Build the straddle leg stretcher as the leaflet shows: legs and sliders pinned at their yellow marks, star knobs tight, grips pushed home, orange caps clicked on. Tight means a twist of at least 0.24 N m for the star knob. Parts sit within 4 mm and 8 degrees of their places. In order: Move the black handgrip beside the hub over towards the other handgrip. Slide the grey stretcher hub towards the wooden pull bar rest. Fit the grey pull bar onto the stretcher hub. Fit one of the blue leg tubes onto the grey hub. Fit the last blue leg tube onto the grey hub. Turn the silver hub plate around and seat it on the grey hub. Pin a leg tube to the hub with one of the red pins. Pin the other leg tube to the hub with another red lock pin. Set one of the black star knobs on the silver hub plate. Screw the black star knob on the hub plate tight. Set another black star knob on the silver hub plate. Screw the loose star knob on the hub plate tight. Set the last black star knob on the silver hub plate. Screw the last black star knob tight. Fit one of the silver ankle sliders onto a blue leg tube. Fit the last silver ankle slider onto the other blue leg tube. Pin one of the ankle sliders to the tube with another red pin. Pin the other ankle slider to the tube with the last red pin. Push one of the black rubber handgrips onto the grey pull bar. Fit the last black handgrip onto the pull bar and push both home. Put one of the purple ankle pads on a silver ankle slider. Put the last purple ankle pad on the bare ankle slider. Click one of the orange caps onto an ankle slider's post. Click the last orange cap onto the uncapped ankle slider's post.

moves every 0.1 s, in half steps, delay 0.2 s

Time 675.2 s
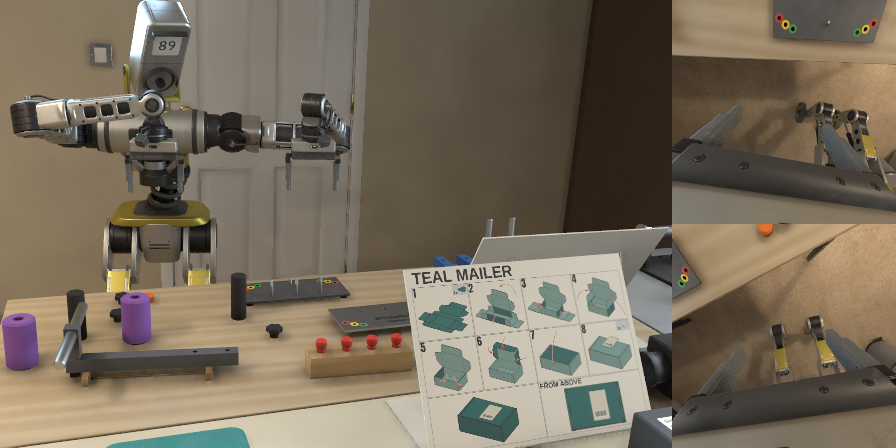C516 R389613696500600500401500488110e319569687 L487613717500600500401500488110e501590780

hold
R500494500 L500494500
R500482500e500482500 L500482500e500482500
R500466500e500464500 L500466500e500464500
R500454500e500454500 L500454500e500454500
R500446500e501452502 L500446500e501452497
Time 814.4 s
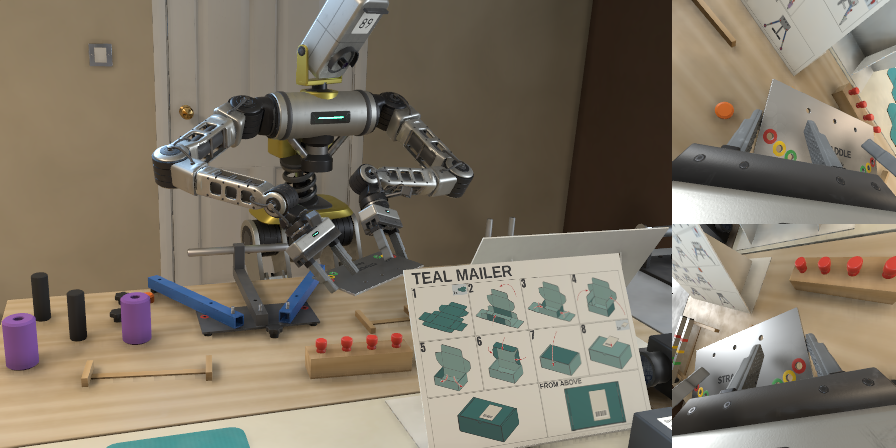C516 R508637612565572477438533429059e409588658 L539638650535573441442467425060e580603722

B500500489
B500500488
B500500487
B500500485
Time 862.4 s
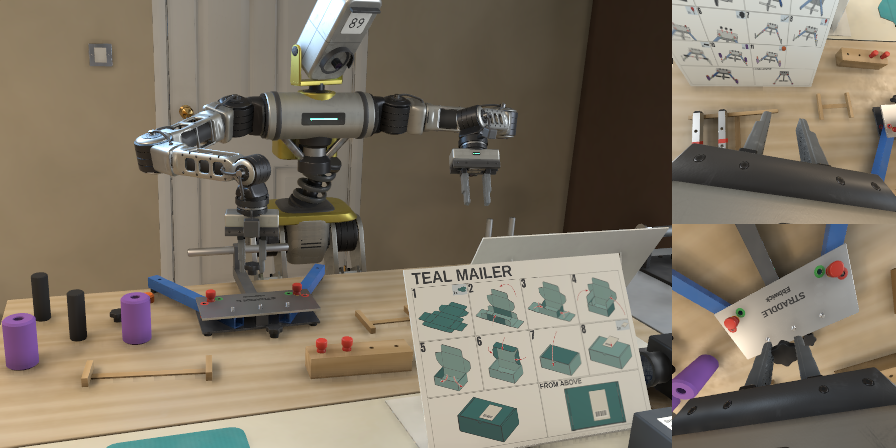C516 R459637619501600499598500521029e399582660 L585605662503581441400500495036e616571758

R507542506500458500500
R503536501500476500500
R500524500
R500512500
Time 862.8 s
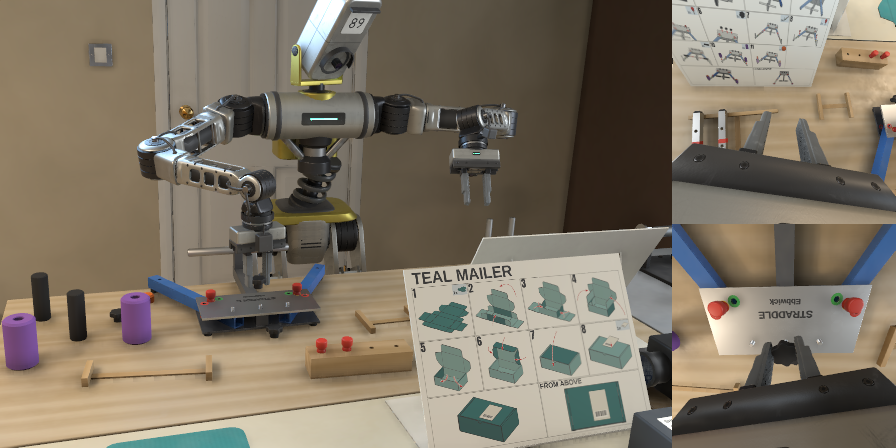C516 R461645620501600500586500551029e401585660 L585605662503581441400500495036e616571758

hold
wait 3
R502502495500502500500
R505504487500504500500
R509510481501504502500
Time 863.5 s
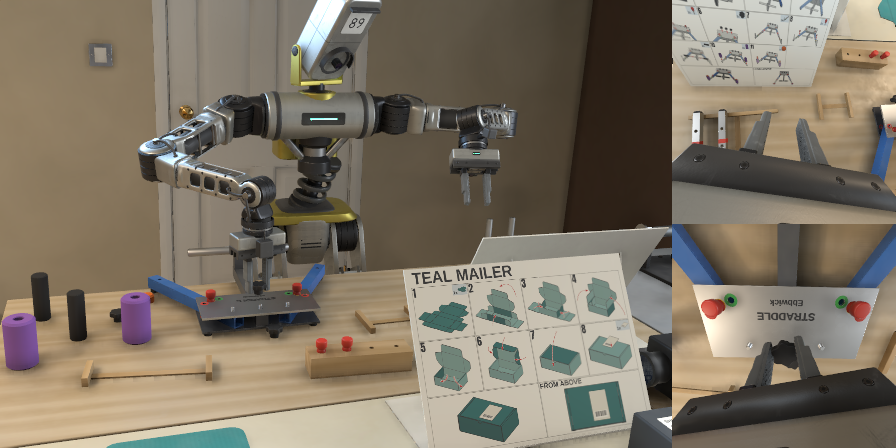C516 R461647620501600500586500552029e401586660 L585605662503581441400500495036e616571758

R512514477501504502500
R508516483
R504516494
R501514497
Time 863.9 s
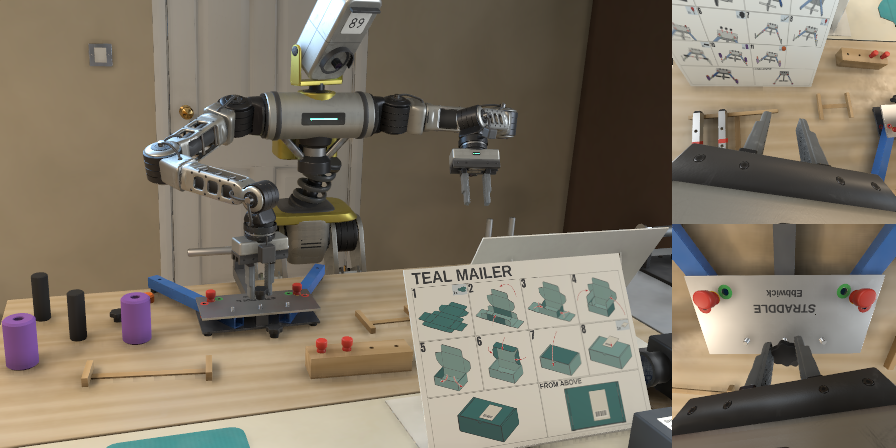C516 R463649616500600500587500549029e405587658 L585605662503581441400500495036e616571758

R500512500
R500512500
R500512500
R500514500500500500500
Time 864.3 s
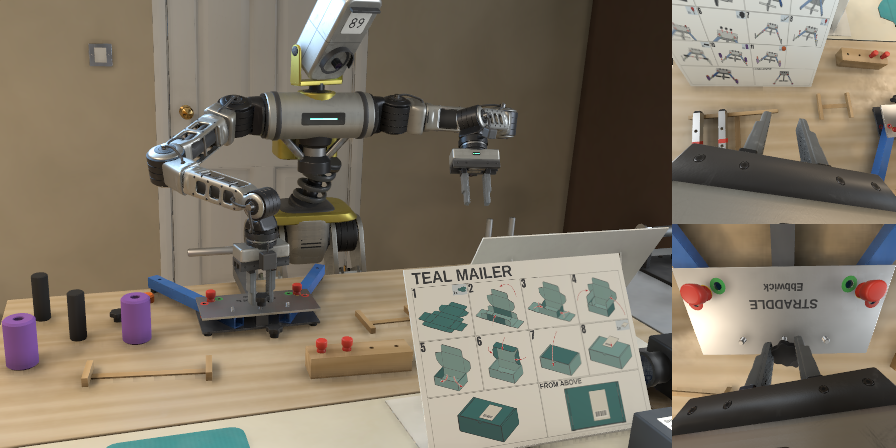C516 R463652615500600500587500549029e406588658 L585605662503581441400500495036e616571758

hold
hold
R498514501500548500500e498502501
R498514501500598500500e497506503
R497514503502618499500e496512506
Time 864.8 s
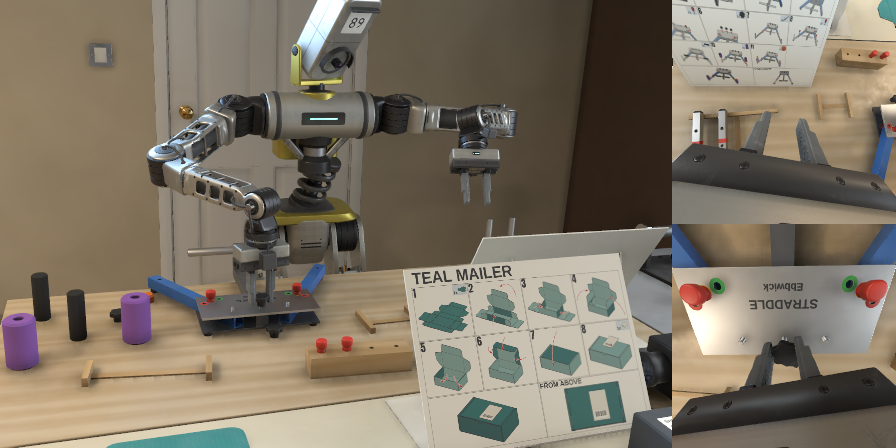C516 R463652615500600500589500545029e406588658 L585605663503581441400500495036e616571758

R497514503502620499500e498512505
R498514505502620499500e498512505
R498514505502620499500e498514505
R498514505504620498500e500514504
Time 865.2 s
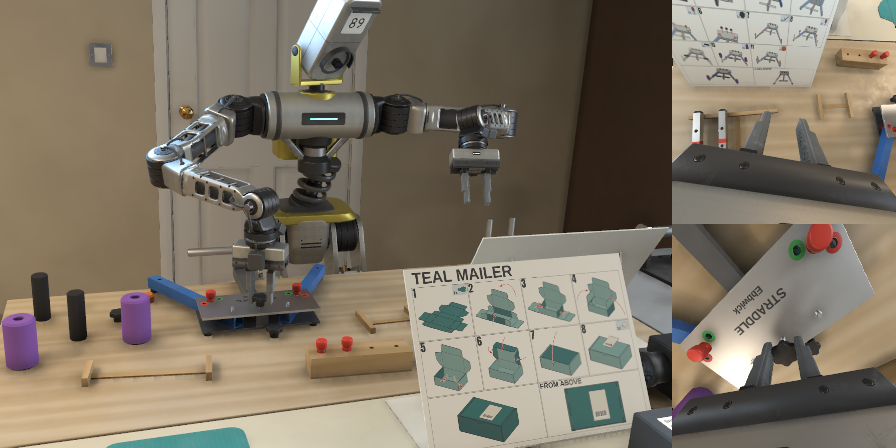C516 R463652615501600499593499462029e405589659 L585605663503581441400500495036e616571758

R498514505504620498500
R500514504502618499500
R500514504502618499500
R500514504504620498500
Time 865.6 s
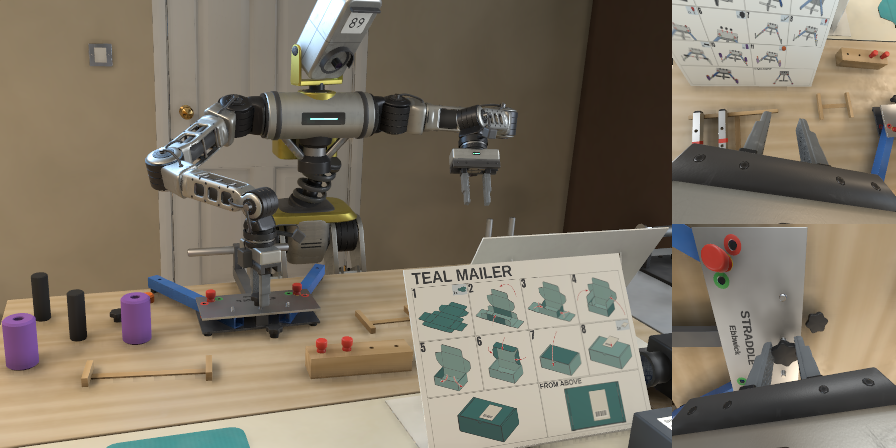C516 R463652616502600499530499405029e405591660 L585605663503581441400500495036e616571758

R502514504504620498500
R502514504502620499500e503512503
R502514504503620501500e503510503
R499514503504620498500
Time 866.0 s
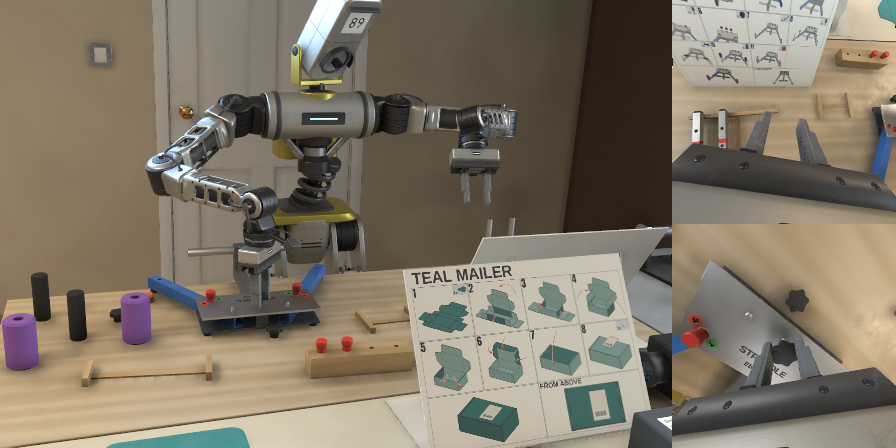C516 R463652616502600498445500416029e405594661 L585605663503581441400500495036e616571758

R499514503504620498500
R499514503504620498500
R500514504502620499500
R501514502502618499500
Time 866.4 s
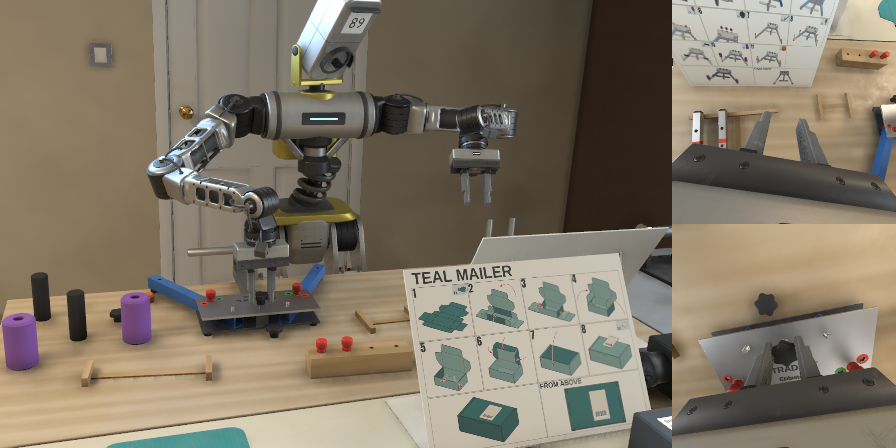C516 R464652616501600498401501489029e406597661 L585605663503581441400500495036e616571758

R501514502504618498500e508514503
R501514502504620498500
R499514503502620499500
R499514503502620499500
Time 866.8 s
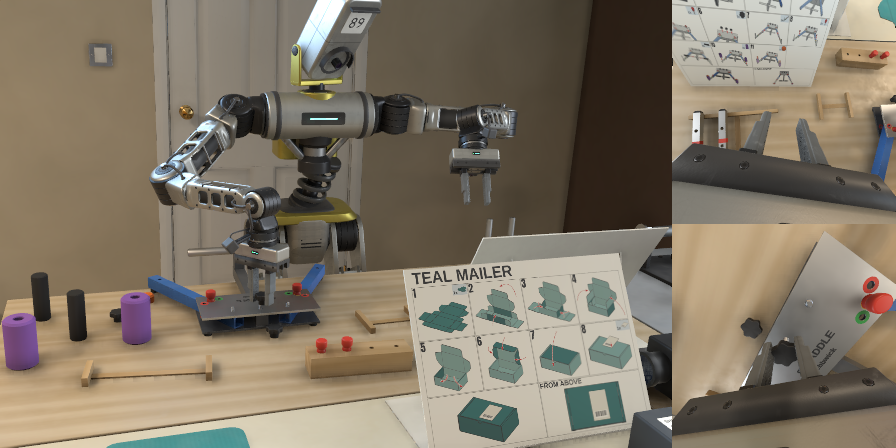C516 R464652615501600498428502569029e408600662 L585605663503581441400500495036e616571758

R499514503502612499500
R499514503502570499500
R499514503502526499500
hold
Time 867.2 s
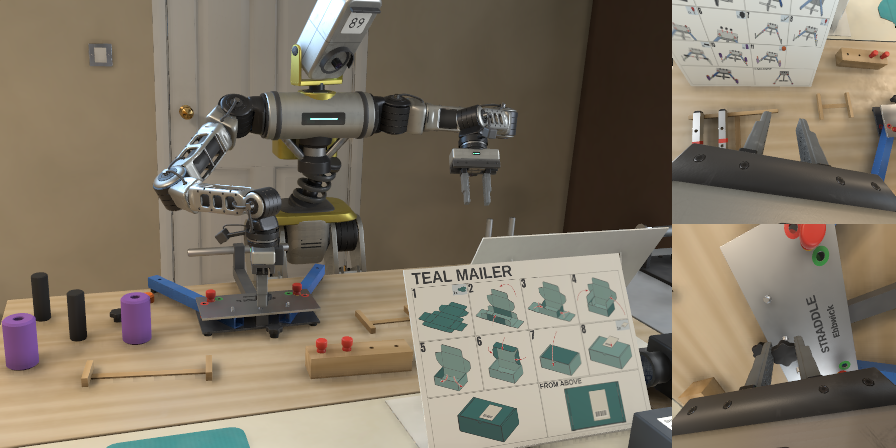C516 R464652615500600498501502600029e410603663 L585605663503581441400500495036e616571758

hold
R499514503503500501514
hold
hold
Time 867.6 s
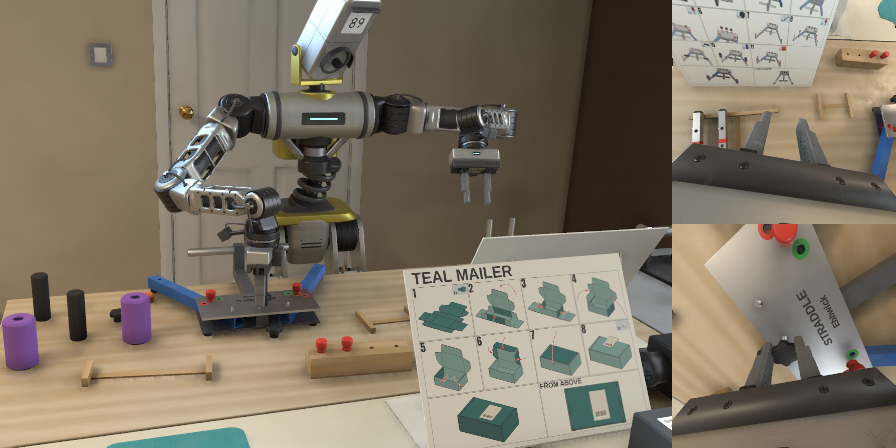C516 R464652615500600498506502600029e410604663 L585605663503581441400500495036e616571758

hold
R500498500498476501500
R500498500498428501500e492482493
R500498500500394500500
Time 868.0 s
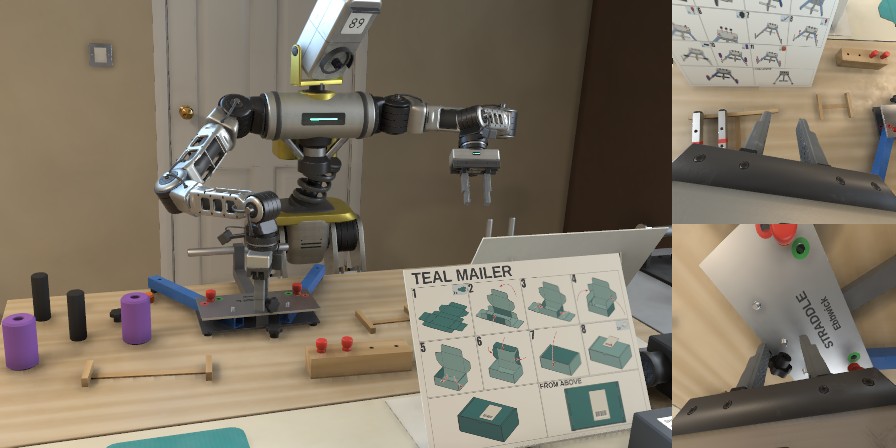C516 R464653616500600499504501600043e410604664 L585605662503581441400500495036e616571758

R500500500500386500500
R500500500500384500500
R500500500500382500500
R500500500498382501500
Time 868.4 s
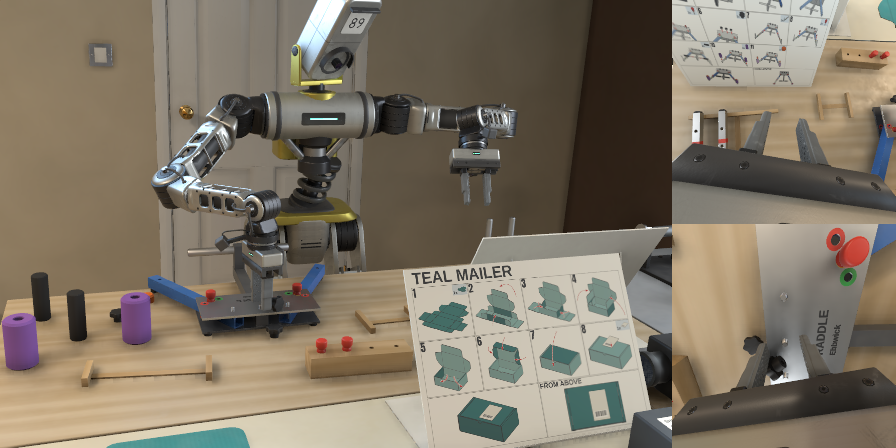C516 R464653616500600499434501575043e408600662 L585605662503581441400500495036e616571758

R500500500498384501500e491482495
R504502505500382500500
R509500505502382499500
R511500504500382500500
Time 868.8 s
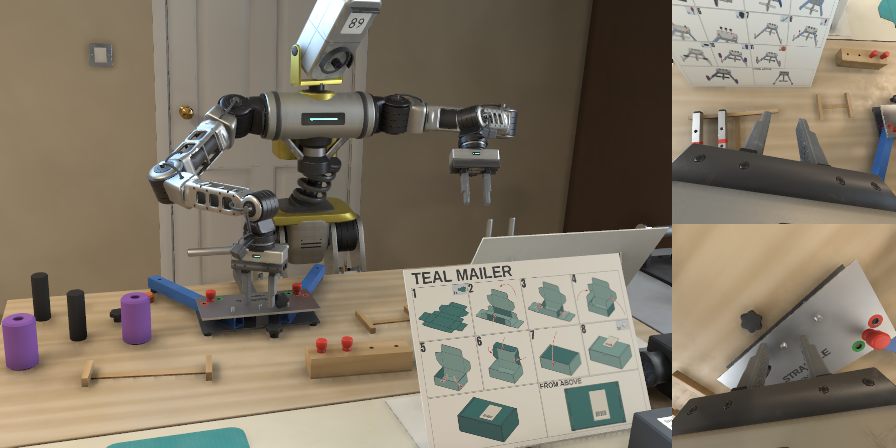C516 R462653615500600498400501510042e406597662 L585605662503581441400501495036e616571758

R511500504500382500500
R508500503500382500500
R503500501500384500500e498484495
R498500501500384500500
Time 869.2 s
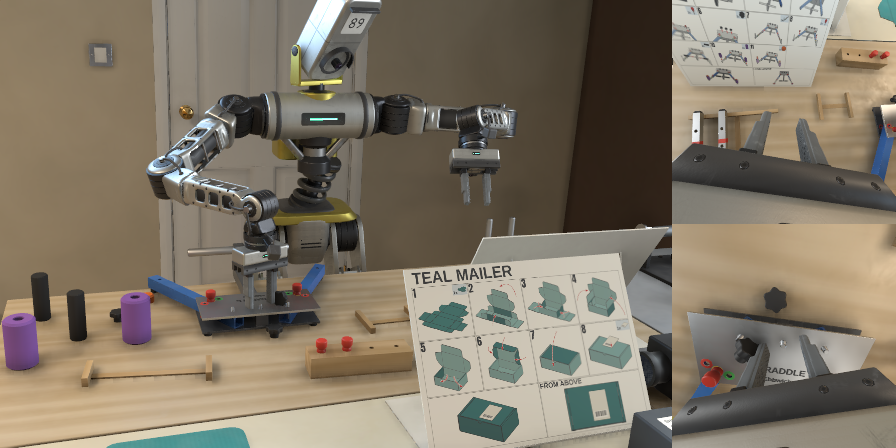C516 R464653616501600499437500422043e406595660 L585605663503581441400500495036e616571758

R498500501498384501500
R500500500498382501500
R500500500498382501500
R500500500498384501500
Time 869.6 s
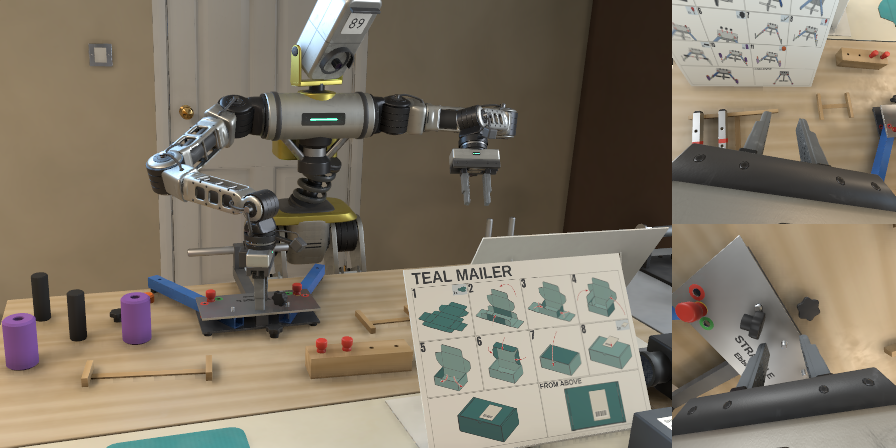C516 R464653616502600500519499402043e405592660 L585605662503581441400500495036e616571758

R500502500498384501500e500486496
R500500500498384501500
R499500498498384501500
R500500500499382503500
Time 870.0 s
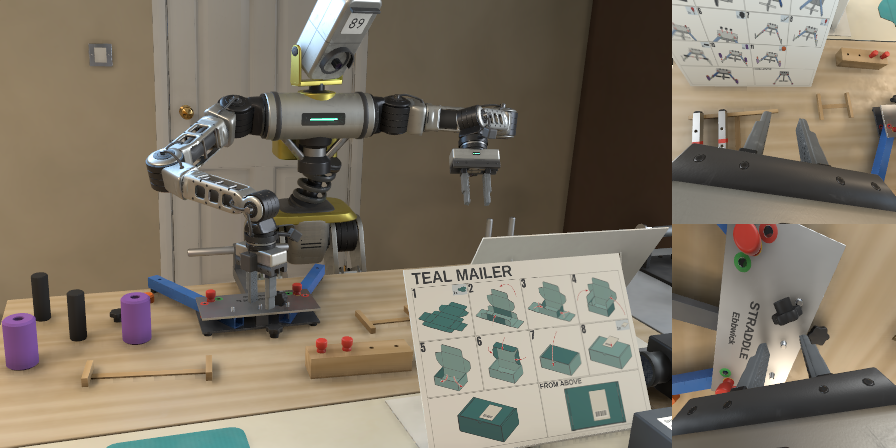C516 R464653616501600500587499452043e405589659 L585605662503581441400500495036e616571758

R500500500498382501500
R500500500498410501500
R499500498500456500500
R500500500500488500500
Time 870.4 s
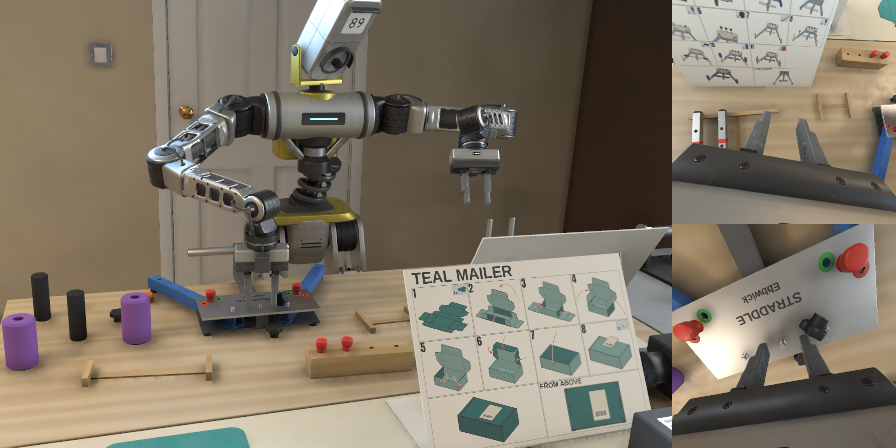C516 R464653616501600500597499526043e406589658 L585605662503581441400500495036e616571758

R500500500
hold
R500500500500502500482
hold
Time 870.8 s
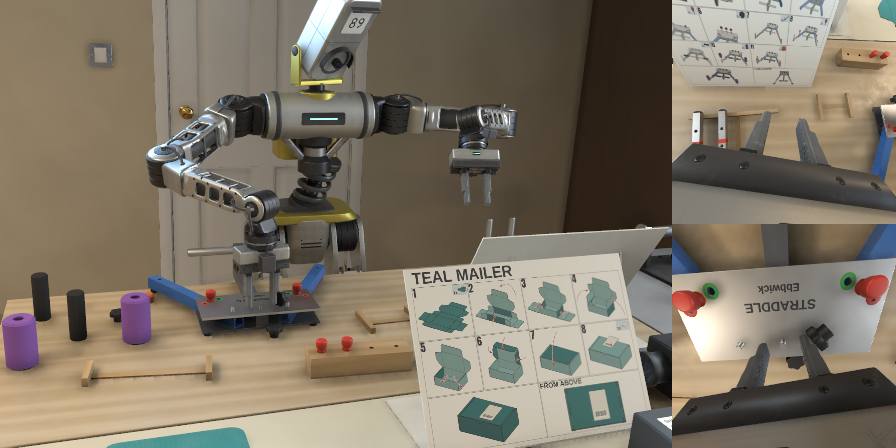C516 R464653616501600499590500544043e406588658 L585605662503581441400500495036e616571758

R500500500500500500500
hold
R500500500500526500500
R500500500500572500500e500500500
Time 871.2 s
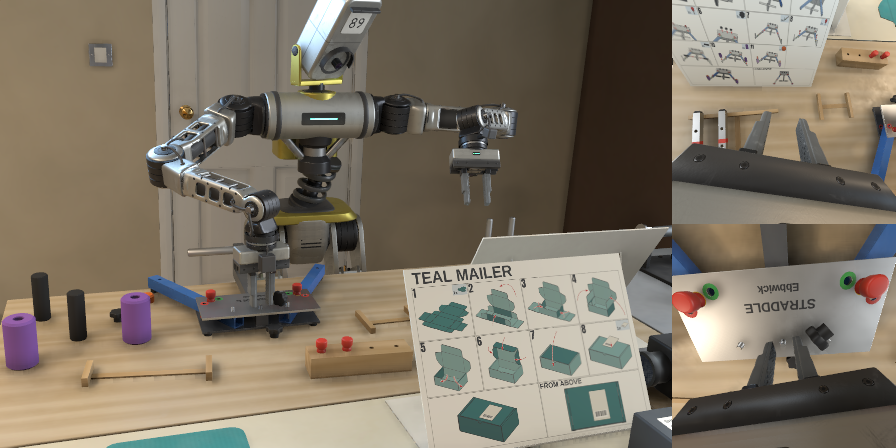C516 R464653616501600499590500544025e406588658 L585605662503581441400500495036e616571758

R500500500500606500500
R500500500500616500500
R500500500502618499500
R500500500501618497500
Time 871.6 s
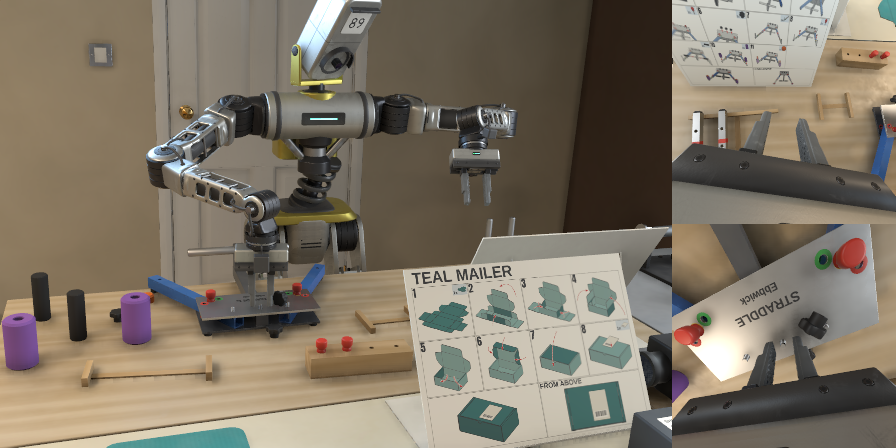C516 R464653616500600499600500499025e406589658 L585605662503581441400500495036e616571758

R500502500500618500500e501506502
R500500500500618500500
R500500500500618500500
R501500502502616499500
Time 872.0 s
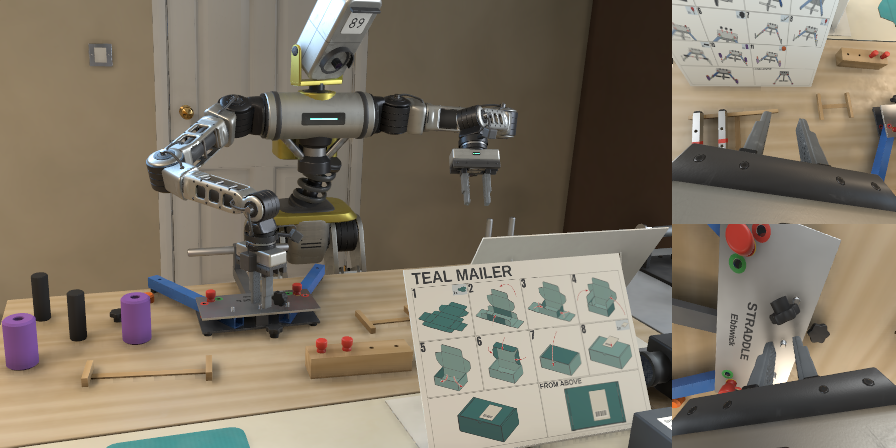C516 R463653616500600499563499423025e406591659 L585605662503581441400501495036e616571758

R500500500502616499500
R500500500500618500500e501506502
R500500500500618500500
R500500500500618500500
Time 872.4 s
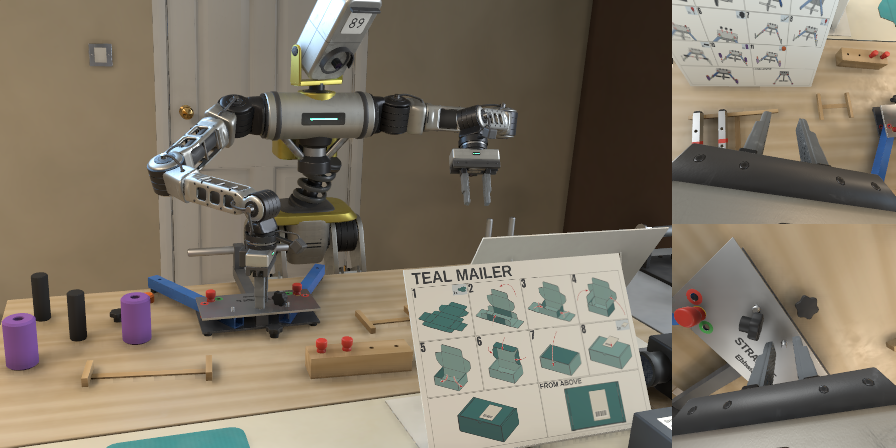C516 R464653616500600500471500404025e406594660 L585605662503581441400500495036e616571758

R500500500500618500500
R500500500499618498500
R500500500499618498500e502510504
R500502500502616499500
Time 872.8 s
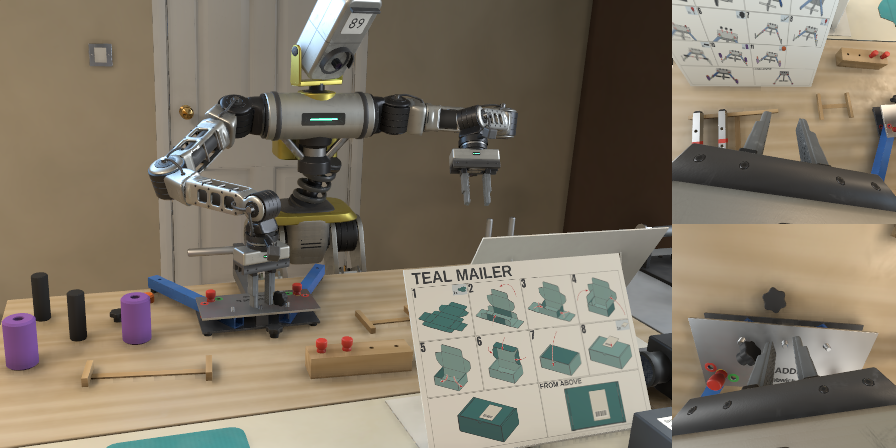C516 R464653616500600500412500452025e407596661 L585605662503581441400500495036e616571758

R500500500502616499500
R500500500500618500500
R500500500499618498500
R500500500499618498500e502512505
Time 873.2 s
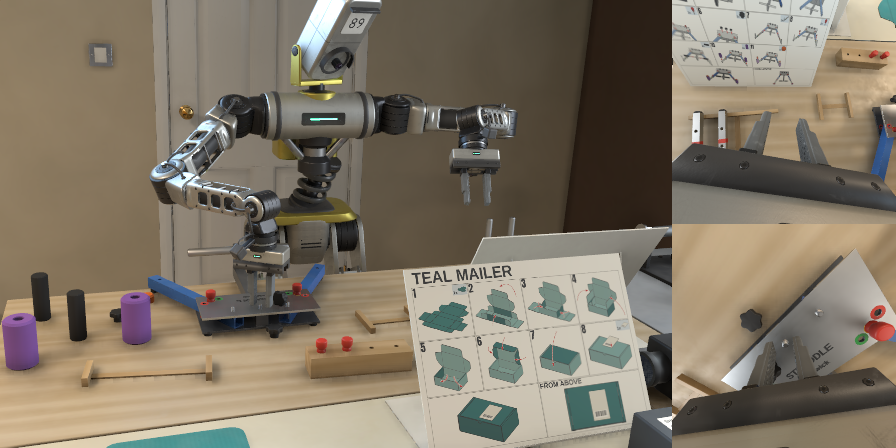C516 R464653616500600500411500546025e408600662 L585605662503581441400500495036e616571758

R500500500500618500500
R500500500500618500500
R500500500502592499500
R500500500500544500500
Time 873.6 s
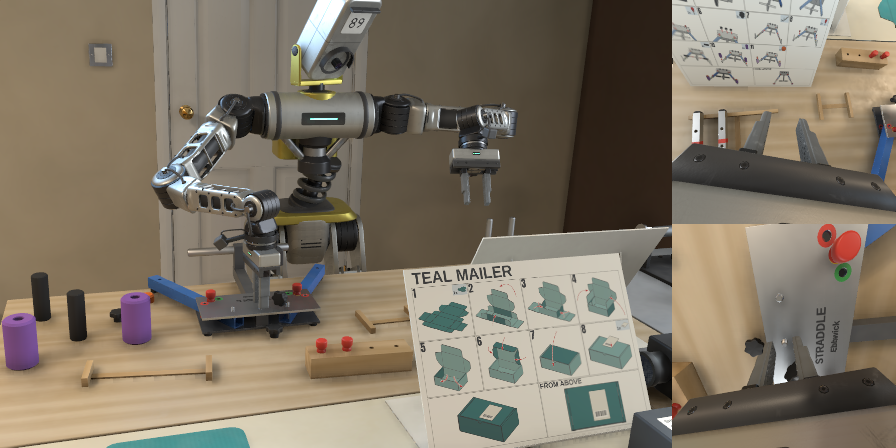C516 R464653616500600499480501598025e409603663 L585605662503581441400500495036e616571758

hold
R500500500500500500500
R500500500
R500500500500500500518
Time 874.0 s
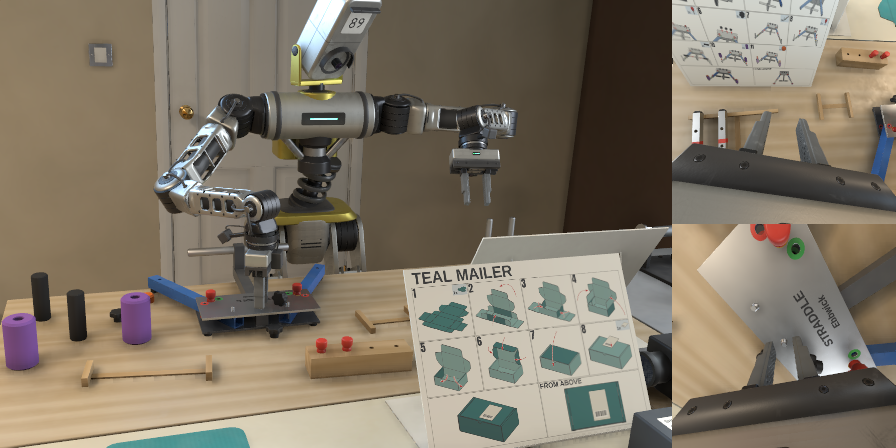C516 R464653616500600499510500599025e409604664 L585605662503581441400500495036e616571758

hold
hold
hold
R500500500500474500500
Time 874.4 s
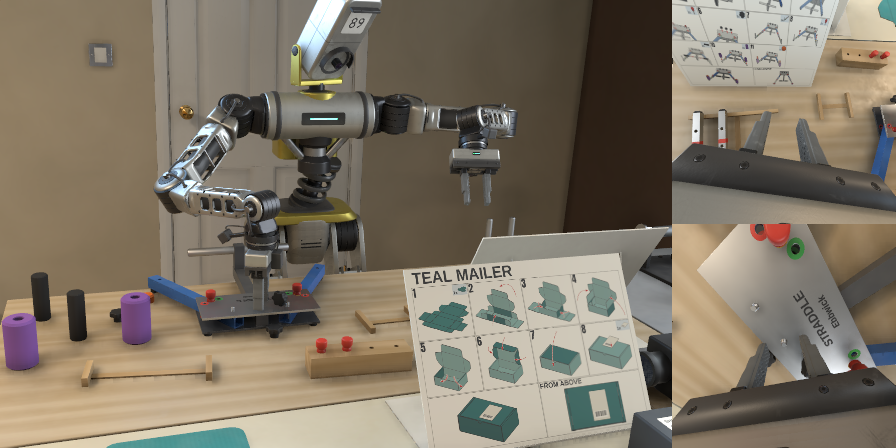C516 R464653616500600500510500599043e410604664 L585605662503581441400500495036e616571758

R500500500500428500500e493484494
R500500500500394500500
R499500498500384500500
R500502500500384500500
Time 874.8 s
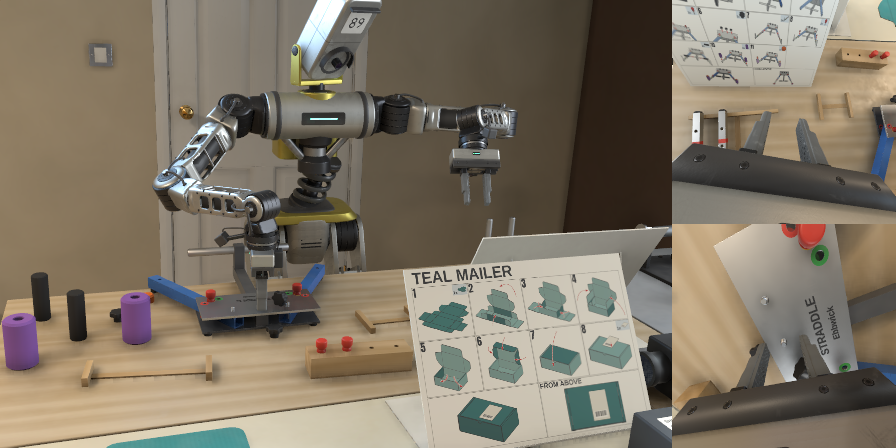C516 R464653616500600500476500597043e409603663 L585605662503581441400501495036e616571758

R500500500498384501500
R500500500500382500500
R500500500500382500500e494480492
R498500501500384500500
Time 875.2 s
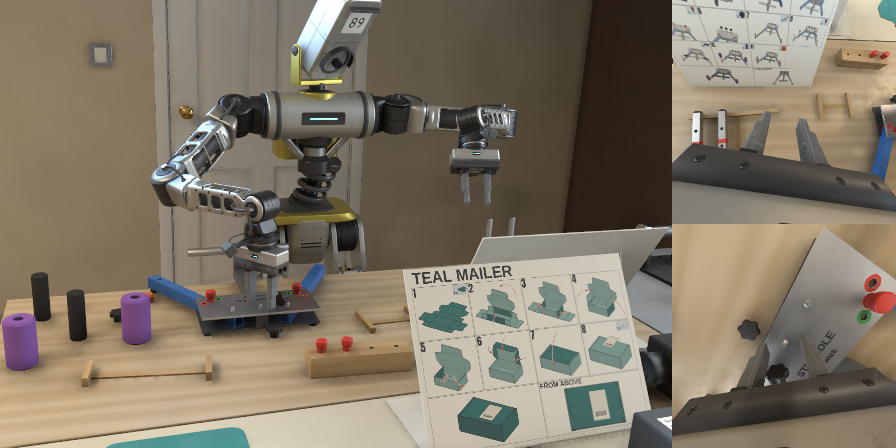C516 R464653616500600500406501533043e408599662 L585605662503581441400500495036e616571758

R497500499498384501500
R500500500498384501500
R500500500501384502500
R500500500501382502500
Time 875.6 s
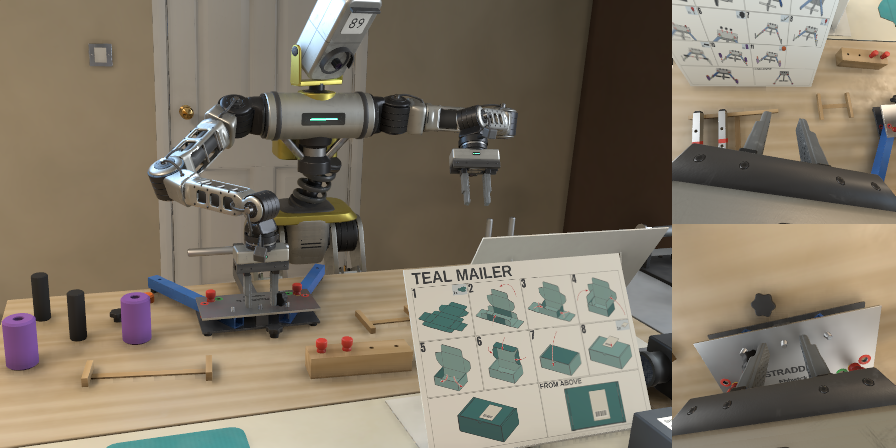C516 R463653616501600499414500450043e406596661 L585605662503581441400501495036e616571758

R502500499500382500500
R500500500500384500500e496484495
R498500501498384501500
R500500500498384501500
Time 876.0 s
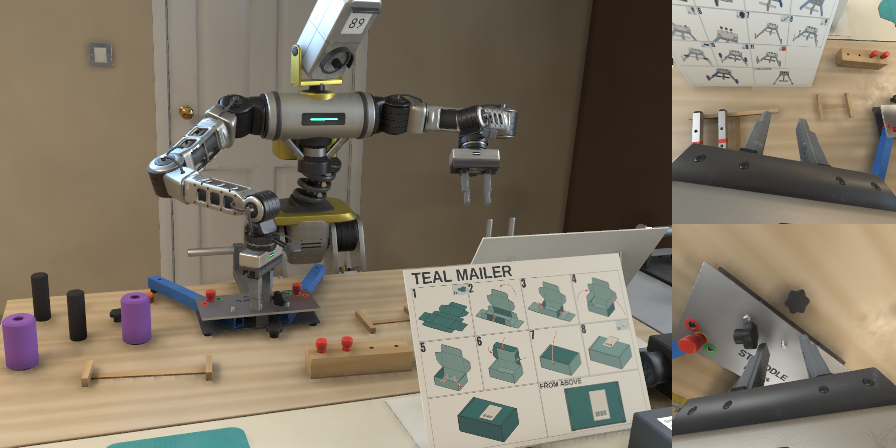C516 R463653616500600500483500401043e406593660 L585605662503581441400500495036e616571758

R500500500500384500500
R500500500500382500500
R500500500500382500500
R502500499498384501500e500484496
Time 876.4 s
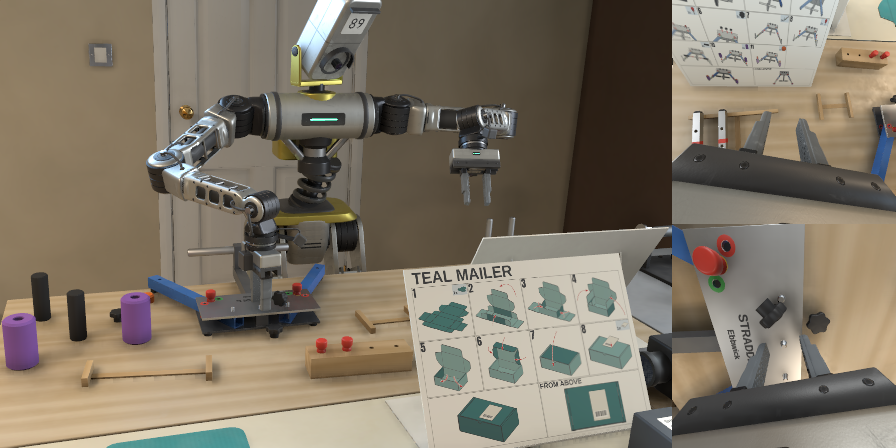C516 R463653616501600499565499424043e406591659 L585605662503581441400500495036e616571758

R500500500498384501500
R500500500501384502500
R500500500501382502500
R500500500500408500500
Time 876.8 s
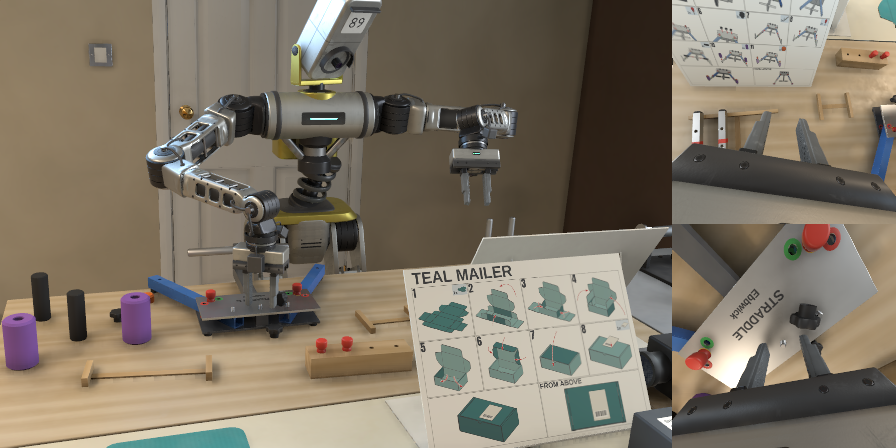C516 R463654616500600500600500500043e406589658 L585605662503581441400500495036e616571758

R500500500499456498500
hold
R500500500500500500500
hold
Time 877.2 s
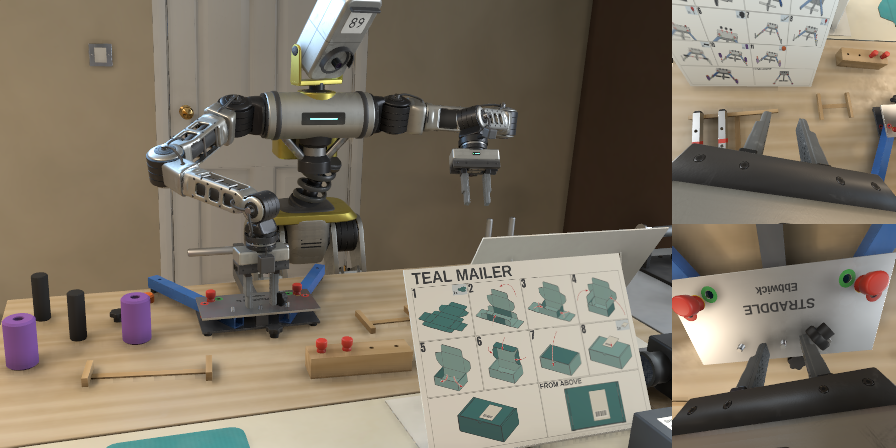C516 R463653616501600500591499541043e406588658 L585605662503581441400500495036e616571758

R500500500500500500482
hold
hold
hold
R500500500500526500500
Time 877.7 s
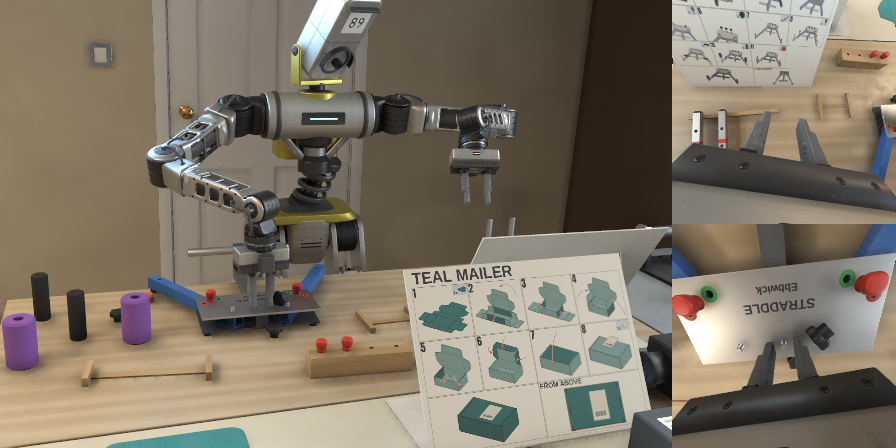C516 R464653616501600500591499541025e406588658 L585605662503581441400500495036e616571758

R500500500500572500500
R500500500500606500500e500504500
R500500500500616500500
R500500500500616500500
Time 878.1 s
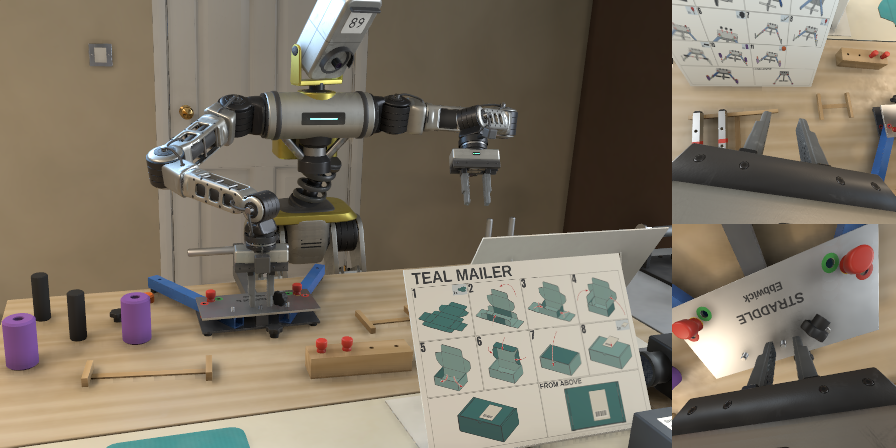C516 R463654616501600499600499496025e406589659 L585605662503581441400501495036e616571758

R500500500502616499500
R500500500502616499500
R500500500500618500500e501504502
R500500500500618500500
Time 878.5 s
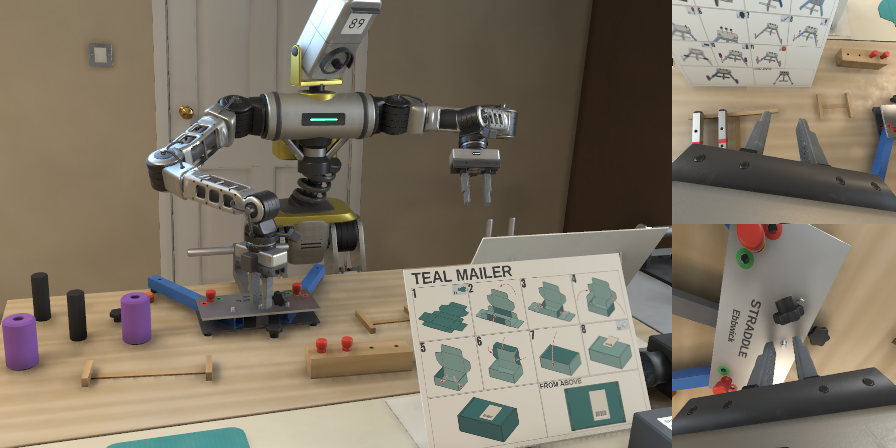C516 R463653616501600500570499428025e406591659 L585605662503581441400501495036e616571758

R500500500500616500500
R500500500500616500500
R500500500500616500500
R500500500501616497500
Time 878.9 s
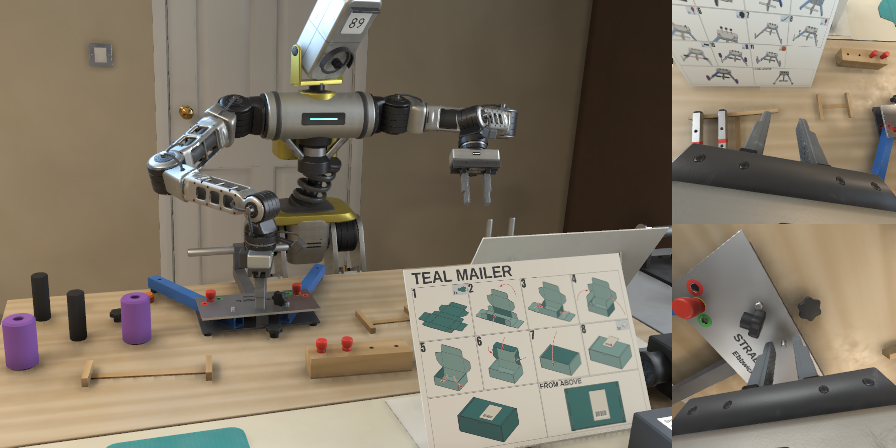C516 R463653616500600499479499402025e406593660 L585605662503581441400500495036e616571758

R500500500500618500500e502510504
R500500500500618500500
R500500500500616500500
R500500500502616499500
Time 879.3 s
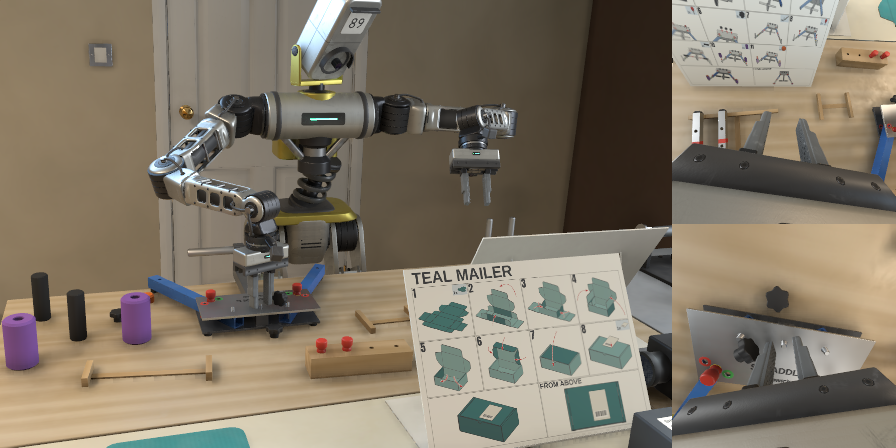C516 R463653616500600499412500453025e407596661 L585605662503581441400500495036e616571758

R500500500499616498500e502508504
R500500500499616498500
R500502500500618500500
R500502500502618499500
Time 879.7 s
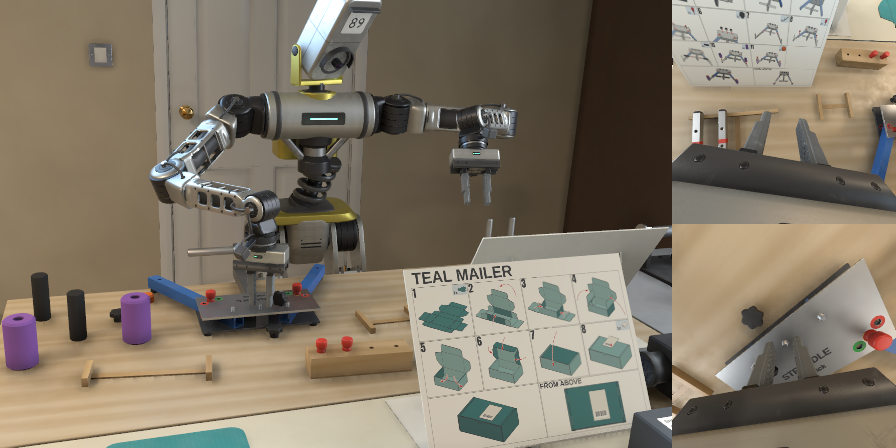C516 R463653616500600499407501537025e407598662 L585605662503581441400500495036e616571758

R500500500500616500500
R500500500500616500500e501512506
R501500502500616500500
R500498500500592500500
